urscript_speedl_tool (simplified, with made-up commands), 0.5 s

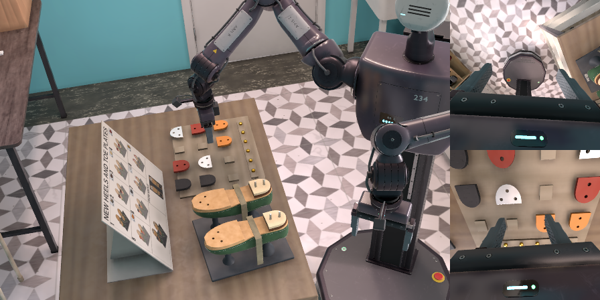R -162 1307 1525, 1 100 -1, -18 1 98, 66. L 276 1133 905, 0 100 0, -90 0 43, 110. Base. Camera 2241, -5 67 74, 100 8 0

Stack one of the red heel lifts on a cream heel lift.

right: speedl(in_tool([0.047, 0.210, 0.084, -0.01, 0.01, 0.05]), a=5)
right: rq_move(102)
left: speedl(in_tool([0.000, 0.000, 0.000, 0.00, 0.00, 0.00]), a=5)
left: rq_move(0)
set_base([0.000, 0.000, 0.000])
